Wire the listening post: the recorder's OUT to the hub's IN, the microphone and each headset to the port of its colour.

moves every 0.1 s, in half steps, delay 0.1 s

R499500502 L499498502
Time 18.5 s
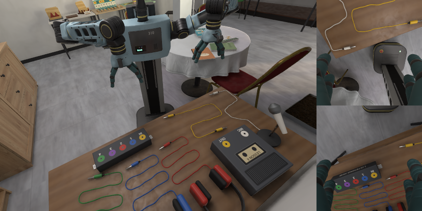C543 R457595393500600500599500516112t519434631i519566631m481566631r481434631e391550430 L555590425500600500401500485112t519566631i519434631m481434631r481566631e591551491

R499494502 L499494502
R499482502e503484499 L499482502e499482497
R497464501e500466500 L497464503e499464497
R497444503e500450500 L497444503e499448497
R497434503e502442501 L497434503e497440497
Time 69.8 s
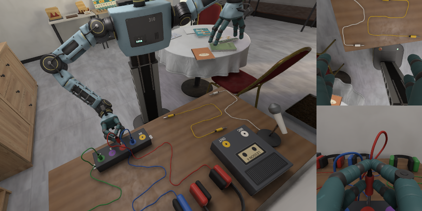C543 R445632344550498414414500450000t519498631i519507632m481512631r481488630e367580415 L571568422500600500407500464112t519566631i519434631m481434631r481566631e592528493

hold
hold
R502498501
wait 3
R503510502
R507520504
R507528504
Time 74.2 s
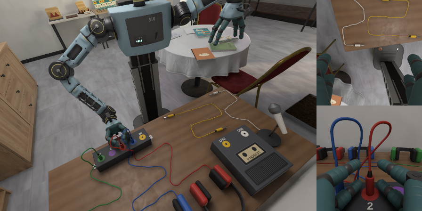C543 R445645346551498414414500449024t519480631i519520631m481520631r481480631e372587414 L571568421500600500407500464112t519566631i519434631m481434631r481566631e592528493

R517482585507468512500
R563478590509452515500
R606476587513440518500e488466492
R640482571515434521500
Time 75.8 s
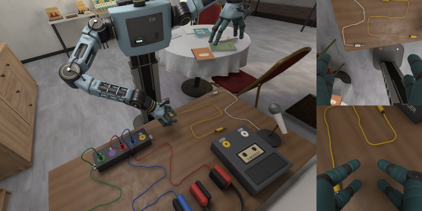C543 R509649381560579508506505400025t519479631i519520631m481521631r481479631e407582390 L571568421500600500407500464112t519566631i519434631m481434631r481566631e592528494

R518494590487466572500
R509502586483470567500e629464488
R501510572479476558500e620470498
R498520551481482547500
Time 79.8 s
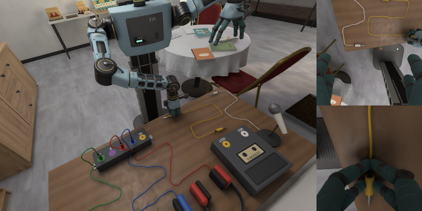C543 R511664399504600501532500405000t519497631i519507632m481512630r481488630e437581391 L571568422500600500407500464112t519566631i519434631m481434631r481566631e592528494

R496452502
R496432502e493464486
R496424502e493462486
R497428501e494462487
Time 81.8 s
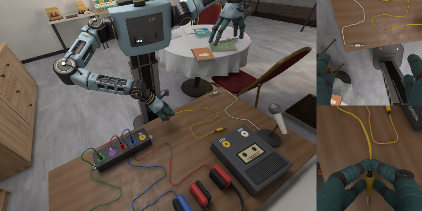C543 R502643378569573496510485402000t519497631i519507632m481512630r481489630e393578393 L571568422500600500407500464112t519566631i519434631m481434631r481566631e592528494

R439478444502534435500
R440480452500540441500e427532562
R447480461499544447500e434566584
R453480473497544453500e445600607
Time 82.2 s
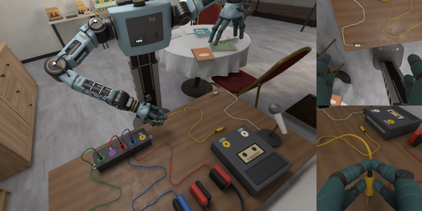C543 R493639369587545481486486402000t519497631i519507632m481512630r481489630e380582403 L571568422500600500407500464112t519566631i519434631m481434631r481566631e592528494

R458480480496540462500e461612624
R457484482495540471500e477610632
R454484482494542472500e496612647
R445482482491552470500e521618675
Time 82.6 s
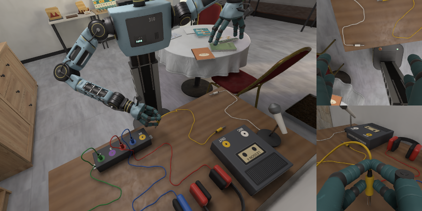C543 R488635366589529464466489407000t519498631i519507632m481512630r481489630e375595417 L571568422500600500407500464112t519566631i519434631m481434631r481566631e592528494

R435478479489560469500
R426478479487568468500
R422484476488570471500
R426492474488566474500
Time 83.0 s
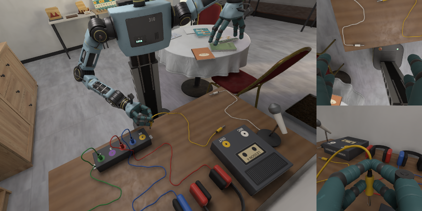C543 R478630362574509434434493425000t519498631i519507632m481512630r481489630e383616452 L571568422500600500407500464112t519566631i519434631m481434631r481566631e592528493

R438504474491558477500
R455516481494546480500
R471520486498534484500
R485516493499520490500
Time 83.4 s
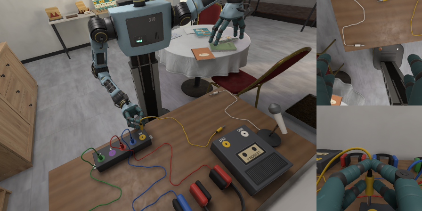C543 R469631358554498416416498446000t519498631i519507632m481512630r481489630e397621467 L571568422500600500407500464112t519566631i519434631m481434631r481566631e592528493

hold
hold
hold
hold
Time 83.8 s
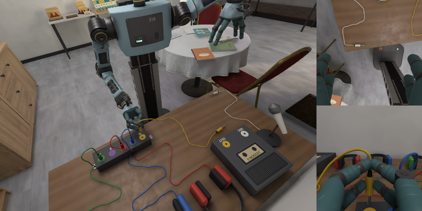C543 R468632357550497414414500450000t519498631i519507632m481512630r481489630e400621469 L571568422500600500407500464112t519566631i519434631m481434631r481566631e592528493

hold
R497512501
R497524501
R497532501
R497532501
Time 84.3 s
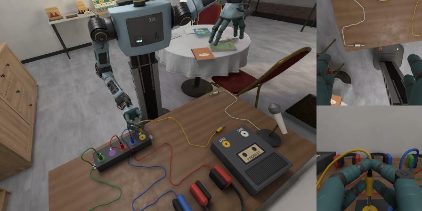C543 R468635357550497414414500450000t519498631i519507632m481512630r481489630e399621468 L571568422500600500407500464112t519566631i519434631m481434631r481566631e592528493

R497530501
R498528503
R497528505
R498530506
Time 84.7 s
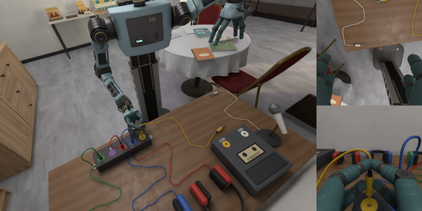C543 R468640357550497414414500450000t519498631i519507632m481512630r481489630e398622466 L571568422500600500407500464112t519566631i519434631m481434631r481566631e592528493

R500532504
R502534501
R501536498
R500536500
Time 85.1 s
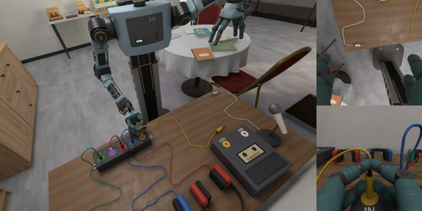C543 R468643357550496414414500450000t519498631i519507632m481512630r481489630e398622464 L571568422500600500407500464112t519566631i519434631m481434631r481566631e592528493

R500538500
R498530499
hold
hold
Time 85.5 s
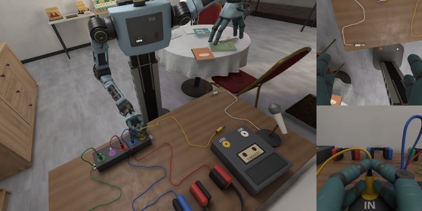C543 R468646358550495414413499450000t519498631i519507632m481512630r481489630e398622462 L571567423500600500407500464112t519566631i519434631m481434631r481566631e592528493

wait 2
R499512502
R499502502
R499498502
R497496501t500529478i500458463m500460470r500539470
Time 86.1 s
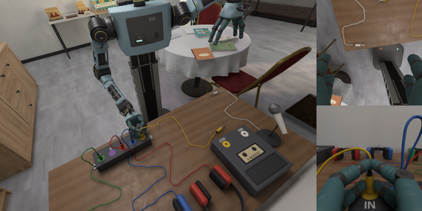C543 R468646358550496414414499450000t519498631i519507632m481512630r481489630e398622463 L571568422500600500407500464112t519566631i519434631m481434631r481566631e592528493

Rt500520486i500467476m500468480r500531480
Rt500500496i500491492m500489494r500510494
Rt500485500i500510499m500505500r500494500
Rt500483501i500514500m500507501r500492501
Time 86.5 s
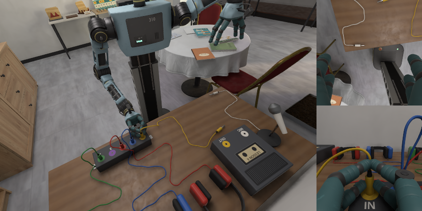C543 R468646358550497414414500450000t519495630i519506630m481513630r481487630e398622464 L571568422500600500407500464112t519566631i519434631m481434631r481566631e592528493

Rt500484501i500514501m500508501r500492501
Rt500494501i500508501m500505501
Rt500499500m500502500r500498500
hold
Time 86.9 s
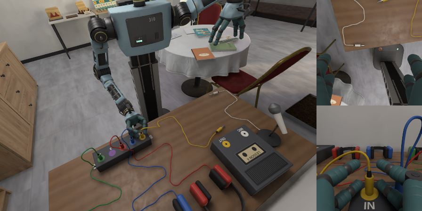C543 R468646358550498414414500450024t519479631i519519631m481520631r481480631e398622464 L571568422500600500407500464112t519566631i519434631m481434631r481566631e592528493

R499498502t500501500r500501500
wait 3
R488500519 L497508493500506500500t500488500i500512500m500512500r500488500
R478498538 L495520482500512500500
R464486560498500499500 L493536470500522500500t500489500i500511500m500511500r500489500
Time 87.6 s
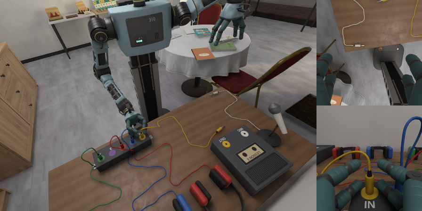C543 R467645360550498414414500450024t519480631i519520631m481520631r481480631e397621466 L571569421500600500406500466099t519557632i519442632m481442632r481558632e592528492

R454470572497500498500 L491548459500530500500t500489499i500510499m500510499r500490499
R445436574495502497500 L490560449499538502500t500489500i500511500m500511500r500489500
R443406566t500494500i500506500m500506500r500494500 L489568443499542502500t500489500i500511500m500511500r500489500
R450392556t500483500i500517500m500517500r500482500 L490574439499546502500t500488500i500512500m500512500r500488500
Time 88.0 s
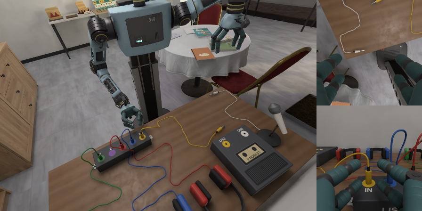C543 R460640370550496413413500450024t519480631i519520631m481520631r481480631e391616473 L570576414499600501402499481077t519546631i519452631m481452631r481548631e592528488

R461394546498500499500t500472500i500528500m500528500r500471500 L491578437499546502500t500488500i500511500m500511500r500489500e489508439
R472412537500500500500t500465500i500536500m500536500r500464500 L488580438499548502500t500488500i500511500m500511500r500489500
R482432529502498501500t500470499i500533499m500532499r500468499 L488580438497548501500t500488500i500512500m500512500r500488500
R491458518t500481499r500479499 L490582439497548501500t500488500i500512500m500512500r500488500
